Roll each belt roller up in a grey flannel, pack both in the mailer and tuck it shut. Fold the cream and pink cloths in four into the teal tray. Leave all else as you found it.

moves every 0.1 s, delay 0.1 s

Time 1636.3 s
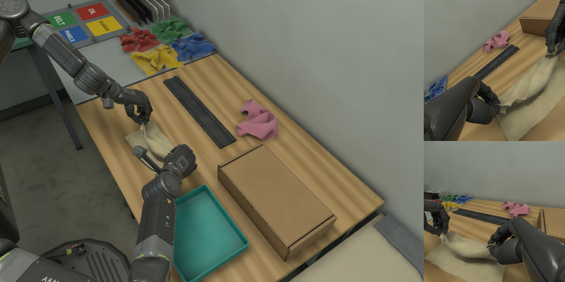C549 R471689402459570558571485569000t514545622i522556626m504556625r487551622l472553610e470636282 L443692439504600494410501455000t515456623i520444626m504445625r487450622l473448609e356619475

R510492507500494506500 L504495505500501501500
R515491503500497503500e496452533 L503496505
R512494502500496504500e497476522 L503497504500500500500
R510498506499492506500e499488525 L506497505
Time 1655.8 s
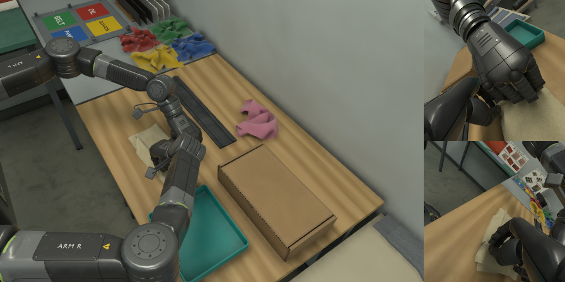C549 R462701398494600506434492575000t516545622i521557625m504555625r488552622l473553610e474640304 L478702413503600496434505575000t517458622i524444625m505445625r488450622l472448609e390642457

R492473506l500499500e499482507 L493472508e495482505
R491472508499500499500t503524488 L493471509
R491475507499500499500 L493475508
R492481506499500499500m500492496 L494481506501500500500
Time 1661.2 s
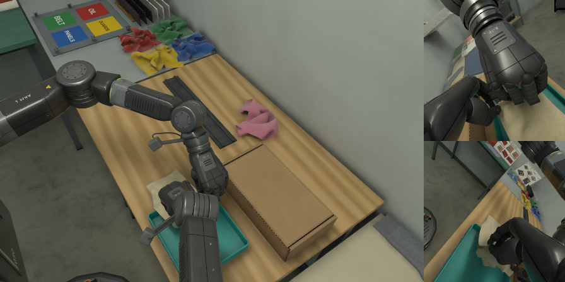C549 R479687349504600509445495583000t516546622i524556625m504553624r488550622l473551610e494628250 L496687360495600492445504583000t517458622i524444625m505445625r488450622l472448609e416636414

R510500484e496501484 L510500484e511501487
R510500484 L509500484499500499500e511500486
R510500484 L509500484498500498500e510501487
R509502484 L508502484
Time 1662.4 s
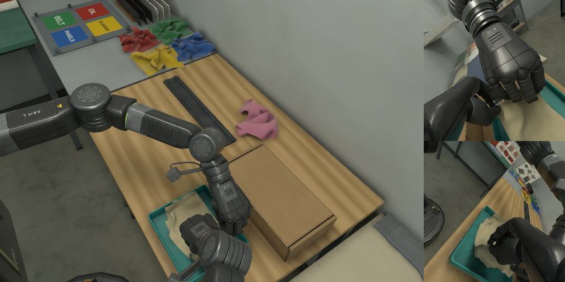C549 R492689329504599509445495583000t516546622i524556625m504553624r488550622l473551610e489633232 L510689340499599485445512583000t517458622i524444625m505445625r488450622l472448609e427641397

R507501487 L506501488
R505500491 L504500491499500499500
L502500496
R499499499
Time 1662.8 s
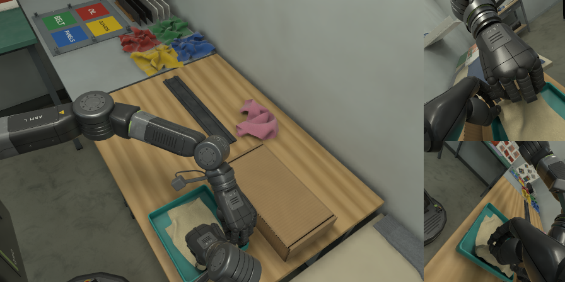C549 R495690324504600509445495583000t516546622i524556625m504553624r488550622l473551610e487633229 L512690336500599484445514582000t517458622i524444625m505445625r488450622l472448609e429643393

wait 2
R499499500
R499499500500500499500
R499496500498501498500 L499496500499500499500
R499493500495501496500 L499493499497499497500
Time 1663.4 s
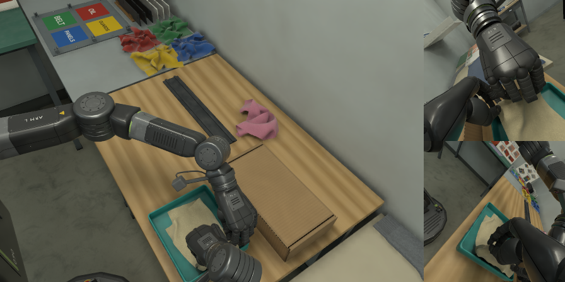C549 R495690324505600509445495583000t516546622i524556625m504553624r488550622l473551610e487633229 L512690336500599483445514582000t517458622i524444625m505445625r488450622l472448609e429643393

R499491499492501495500 L499491498495499496500
R500490499490501494500 L499490498494500496500
R500491498490501493500 L500491498494500496500e499502504
R501493497490501493500 L501493497494499496500
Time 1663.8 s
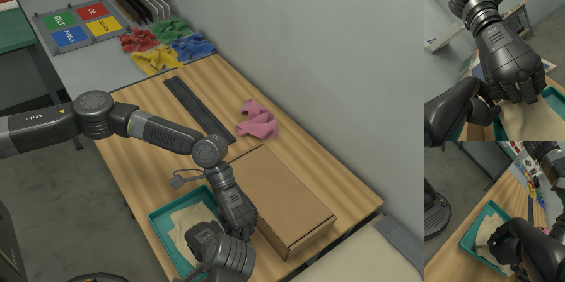C549 R496687323512599497446509584000t516547622i524556626m504553624r488550622l473551610e488628232 L513687335506597477445523581000t517458622i524444625m505445625r488450622l472448609e427644397

R502496496490501493500 L502496495493499496500
R503498494490501493500 L503499493492499495500
R503500492491501494500 L504501492492499495500
R504500491491501494500e500489506 L504500491492499495500
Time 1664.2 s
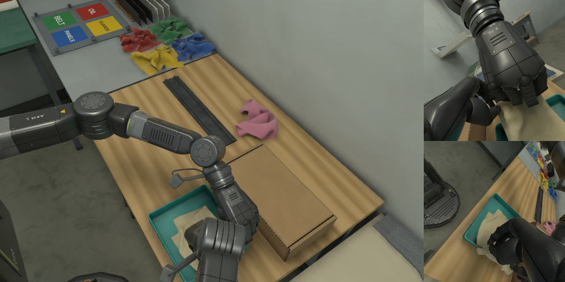C549 R498686321522596483449526582000t516547622i524556626m504553624r488550622l473551610e489625236 L515686332512594467446534577000t517458622i524444625m505445625r488450622l472448609e427648397

R504500493492501495500e501492506 L504500492494499495500
R503499494494501496500e501496505 L503500494495499496500
Re500497502
R499500499499500499500
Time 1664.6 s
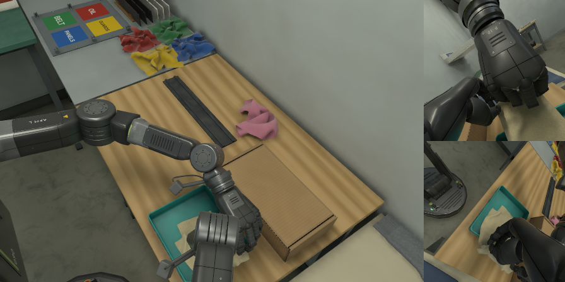C549 R500686317527592473452537580000t516547622i524556626m504553624r488550622l473551610e489622237 L517686329518590460447543573000t517458622i524444625m505445625r488450622l472448609e426653397

hold
hold
hold
R499498500
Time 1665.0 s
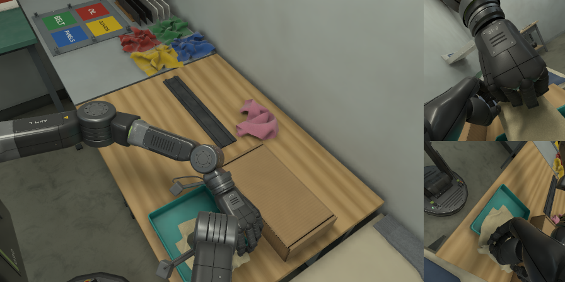C549 R500686317528592473452537580000t516547622i524556626m504553624r488550622l473551610e489622237 L517686328518590459447543573000t517458622i524444625m505445625r488450622l472448609e426653397

hold
hold
hold
hold
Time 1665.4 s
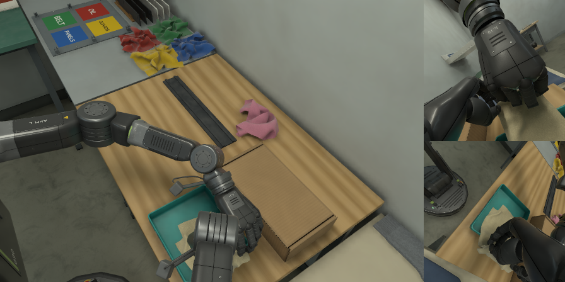C549 R500686317527592473452537580000t516547622i524556626m504553624r488550622l473551610e489622237 L517686328518590460447543573000t517458622i524444625m505445625r488450622l472448609e426653397

R498499500
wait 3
R498501501 L498501501
R498504502 L497504501
R497507503501500500500 L497507502500501500500
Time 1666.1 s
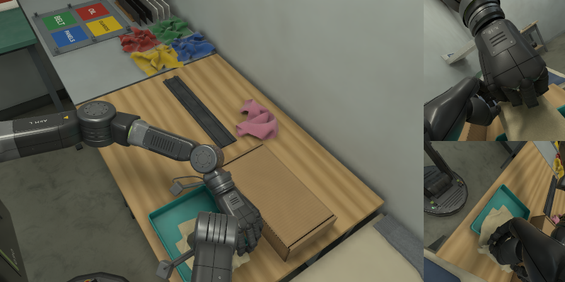C549 R500687317528592473452537580000t516547622i524556626m504553624r488550622l473551610e489622238 L517687329518590460447543573000t517458622i524444625m505445625r488450622l472448609e426653397

R496509504501500501500 L497509503501501501500
R496510504501500501500 L497510503
R496510504 L496510503501500501500
R496509504501500501500 L496509504
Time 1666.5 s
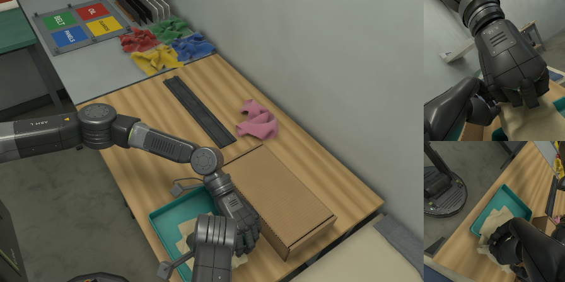C549 R499691319526593474452536580000t516547622i524556626m504553624r488550622l473551610e490624239 L516691330516590460447542574000t517458622i524444625m505445625r488450622l472448609e426656397

R496508504502499501500 L496508504501501501500
R496506504502499501500 L497507504502501501500
R496506504502500501500 L497506504502500501500
R496505505502500501500 L496505505502500501500
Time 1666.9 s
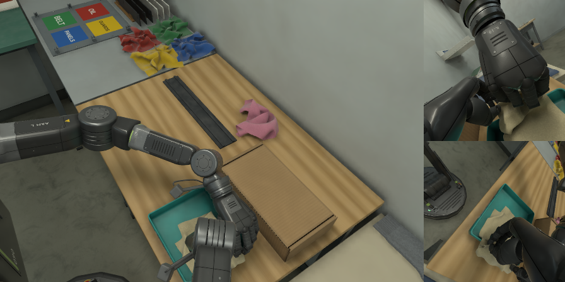C549 R498695320525594477451533580000t516547622i524556626m504553624r488550622l473551610e491626239 L515695331515591462447540575000t517458622i524444625m505445625r488450622l472448609e425657397

R495505506503500501500 L495505506502500501500
R495504506503500501500 L496505505503500501500
R496504505502500501500 L496504504503500502500
R497503504502500501500 L497502503
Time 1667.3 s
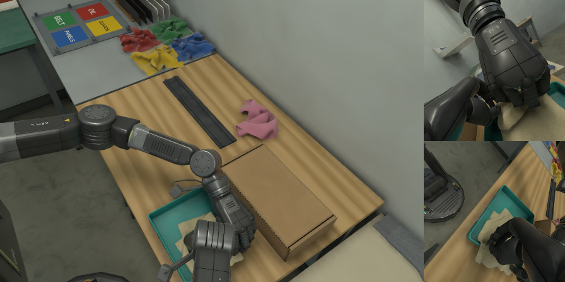C549 R496697323523595480450529582000t516547622i524556626m504553624r488550622l473551610e491627240 L514698333513593465447536576000t517458622i524444625m505445625r488450622l472448609e425656398

R497502503 L497501503501501501500
R498500501501500501500
hold
hold
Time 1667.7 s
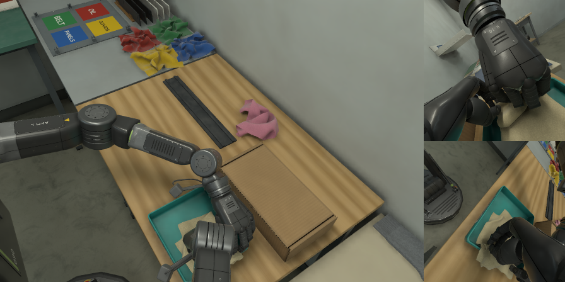C549 R496698324522596482450527582000t516547622i524556626m504553624r488550622l473551610e491628240 L513699334511594466447534577000t517458622i524444625m505445625r488450622l472448609e425656398

hold
R500499499 L500499498500499499500
R501499497 L501498496e503495497
R502499495 L502498495e504495495
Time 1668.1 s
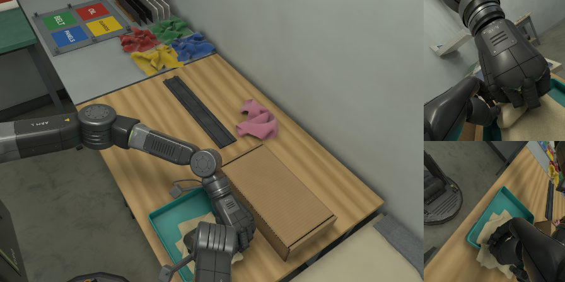C549 R496699323522596482450527582000t516547622i524556626m504553624r488550622l473551610e491628239 L514699333512593466446535577000t517458622i524444625m505445625r488450622l472448609e425656397

R502498495t503523488 L502498496501500500500t502475488i496517493e504497493
Rt502516493i496487495m500495498r500502500l500502500 Lt501482492i496513495m500506498r500498500l500499500
Rt500501500i497495498m500500499r500505500l500505500 Lt500495498i497506498m500502499r500495500l500495500
Rt499491503i498500500m500503501r500507500l498508500 Lt499504502i499501500m500498501r500493500l500494500
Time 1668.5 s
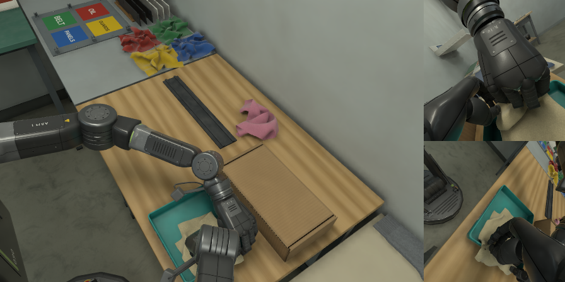C549 R497698322522596482450527582000t515547622i522557626m503554625r488552622l473553609e491628238 L515698332512594467446534577000t515458623i521443626m504445625r488448622l472446609e426655396

Rt500489503m501504501l500505500 Lt499506502i500501500l500495500
Rt501489502i499499499l500503500 L499499500t500505502l500497500
Rt501493501i500501500m500502500r500502500l501502500 Lt500506501i500498500m499497500r500497500l500496500
Rt500496500i500503500m500503500r500503500l500503500 Li500497500r500497500
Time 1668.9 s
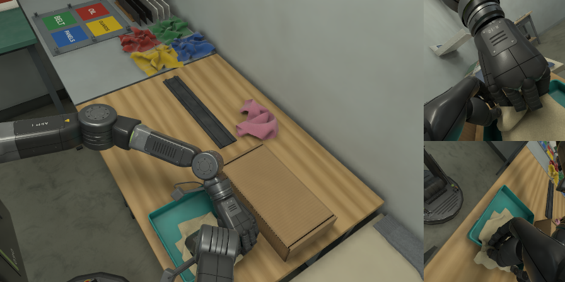C549 R497698322522596482450527582007t515535625i521557625m504558626r488557622l473559609e491628238 L515699332512594467446534577006t515464625i521443626m504443626r488443622l472440609e426655396

Rm500502500 Lt500502500m500498500
hold
Rt500499500i500502500m500502500r500502500l500503500 Lt500501500i500498500m500498500r500498500l500498500
R499499500t500498500i500503500m500503500r500503500l500503500 Lt500502500i500497500m500497500r500497500l500497500
hold
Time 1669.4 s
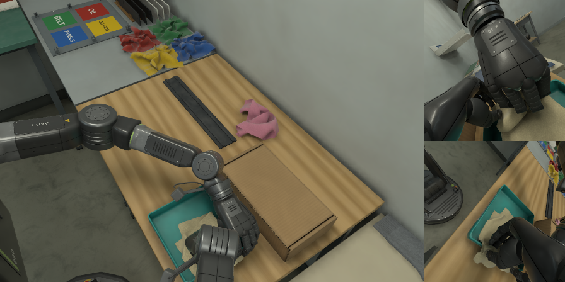C549 R497698322522596482450527582012t515533624i521560625m504560625r488560622l473563610e491628238 L515698332512594467446534577012t515467625i521440626m504440625r488439622l472437609e426655396

hold
Rt500498500i500502500m500502500r500502500l500502500 Lt500502500i500499500m500499500r500499500l500499500
Rt500497500i500503500m500503500r500503500l500503500 Lt500503500i500497500m500497500r500497500l500497500
Rm500502500
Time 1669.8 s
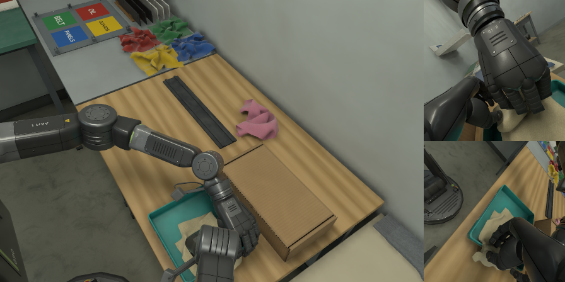C549 R497698322522596482450527582017t515531625i521563625m504563625r488563622l473565610e491628238 L515698332512594467446534577016t515469625i521438626m504438625r488437622l472435609e426655396

Li500498500
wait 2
Rt500498500i500502500m500502500r500502500l500502500 Lt500502500i500499500m500499500r500499500l500499500
Rm500503500 Lt500503500i500498500m500498500r500498500l500498500
Rt500498500i500502500r500502500l500502500 Li500498500m500498500r500498500
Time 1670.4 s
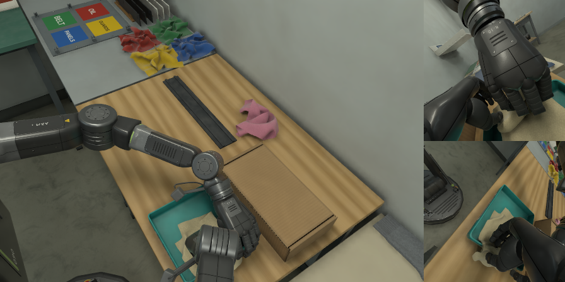C549 R497698322522596482450527582024t515528625i521566625m504566626r487567622l473569610e491628238 L515698332512594467446534577023t515472625i521434626m504434625r487434622l472432609e426655396

hold
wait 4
R499495500501499500500t500499500i500501500m500501500r500501500l500501500 L499495500500499499500t501501500i500499500m500499500r500499500l500499500
R499491500502499502500t500498500i500502500m500502500r500502500l500502500 L499491501i500498500m500498500r500498500l500498500
R500487499503500503500 L498488501t500502500l500498500
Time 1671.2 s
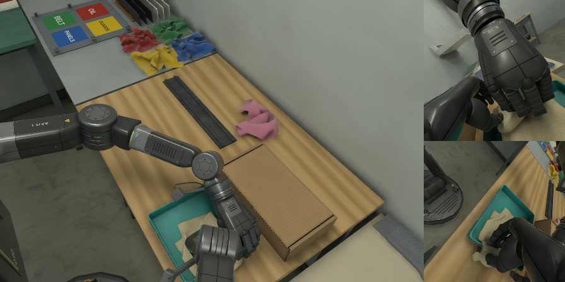C549 R497697322522596483449526582026t515526624i521568626m504568626r487568622l473570610e491629237 L515698332513594467446534577026t515474625i521433626m504433626r487432622l473430609e426654397

R500486499504500504500t500498500i500502500r500502500l500502500 L498486501500499500500
R500485499505499505500t500498500m500501500l500502500 L498485501500499499500t500502500i500498500m500498500r500498500l500498500
R501485498506499505500t501498500i500502500m500502500r500502500 L499484502500498499500
R501488498506500505500t501498500l500502500 L499485502t500502500i500498500m500498500r500498500l500498500
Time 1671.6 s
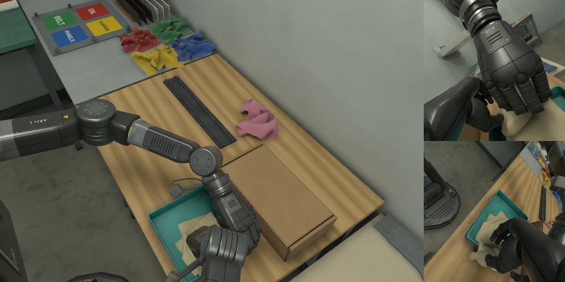C549 R497692321515598489447518583031t514524624i521570626m504570626r487570622l473572610e489629234 L515692333514594468445534576030t515476625i521430626m504430626r487430622l473428609e426651399

R501491498506500506500t500498500i500502500m500502500r500502500 L498485502500499499500
R503495497506499506500 L496486504501498499500
R505497496506500506500t500498500m500501500l500501500e497503493 L495486507501497500500
R507498494507500507500i500501500 L493485511501497500500
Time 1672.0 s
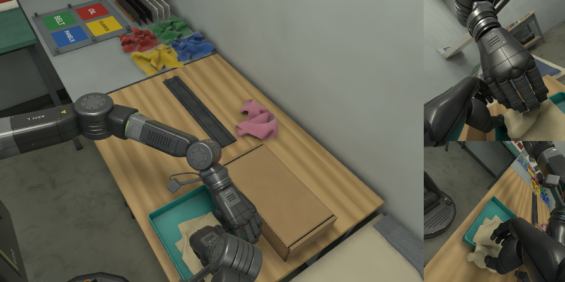C549 R499689321507600498445506584035t515522624i521572626m504572626r487572622l473574610e488631230 L514687334515594469443534575033t515477625i521429626m504429626r487428622l473426609e424647402

R510497493509500507500i500501500m500501500r500501500l500502500 L491485513501497500500
R512498491509500508500t500499500 L489485516502497500500e491482516
R512498490509500508500t500499500i500501500m500501500r500502500 L487486518503496501500
R513499489509499508500 L487487520503496501500
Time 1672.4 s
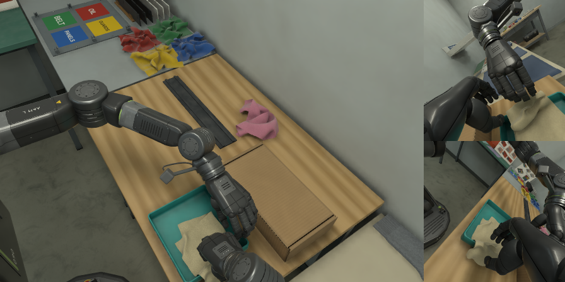C549 R503689318496599510446489583037t515521624i521573626m504573626r487573622l473576610e486635226 L511681340517595472440532573033t515477625i521429626m504429626r487428622l473426609e420640409

R512499490509499507500t500498500i500501500m500501500l499501500 L486489520502496501500
R511499492509500507500t500499500i500501500 L487490519502496501500
R510499493508500506500t500499500 L487493519502496501500
R508501493508500506500 L487495519503496501500
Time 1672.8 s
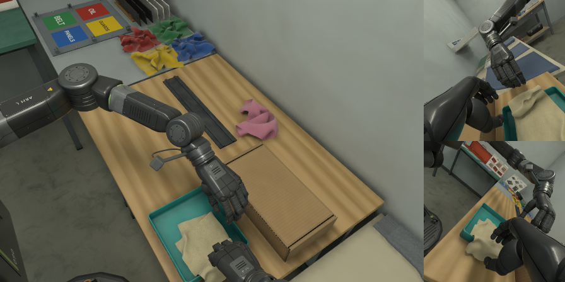C549 R508688314485596523447473580039t515520624i521574626m504574626r487575622l472577610e485639225 L506677348517596476435529570033t515477625i521429626m504429626r487428622l473426609e414634416

R507502495508500506500 L486496520503495501500e486485513
R507504496508500505500 L485496520502495501500e485485513
R506506496508500505500 L484497521502494501500e482486514
R506507496508500505500 L484498522502494501500e482487513
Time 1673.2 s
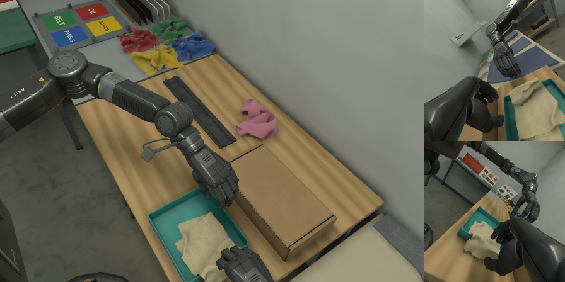C549 R511690312478591534450459576040t515519624i521574626m504574626r487575622l472577610e485642225 L501676357517597481429526566033t515477625i521429626m504429626r487428622l473426609e408629422

R505508496508500505500 L485497522503495501500
R505509497507500504500e501515504 L486498519503495501500
R504508497506500504500e501515504 L487498517502495501500
R502506498505500503500e500512503 L489498513501496501500
